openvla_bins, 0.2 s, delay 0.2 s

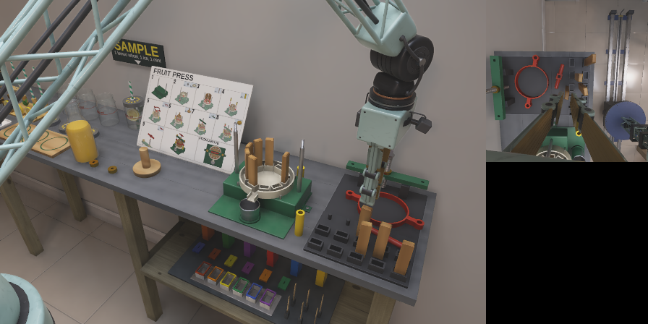R 309 74 908, 2 83 56, -59 46 -66, 20. Camera 737, -2 -83 -56

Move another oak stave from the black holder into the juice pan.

128 140 136 128 128 128 29
